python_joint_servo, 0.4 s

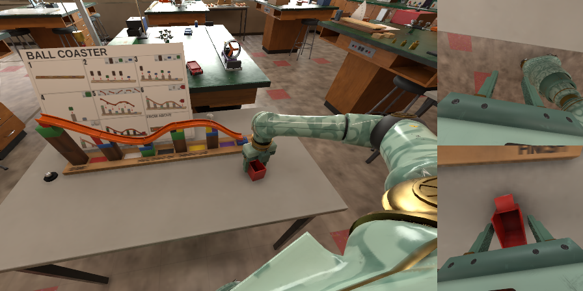R joints 58 67 -70 107 98 -93 77, 426 -359 802, -1 0 -100, -17 -99 0, 72. L joints 83 74 -73 125 125 -114 62, 396 333 961, 1 -1 -100, -43 -90 0, 50. Torso joints 295. Base. Head -29 46. Camera 153 -40 1331, 60 -34 -72, -49 -87 0
right.servo_j([1.010, 1.163, -1.219, 1.869, 1.703, -1.617, 1.346])
right.gripper.move(0.072)
left.servo_j([1.448, 1.298, -1.271, 2.176, 2.181, -1.991, 1.081])
left.gripper.move(0.050)
torso.move(0.295)
base.move(0.000, 0.000, 0.000)
head.move(-0.514, 0.806)

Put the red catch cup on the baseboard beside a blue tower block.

right.servo_j([1.009, 1.165, -1.219, 1.876, 1.692, -1.614, 1.352])
right.gripper.move(0.040)
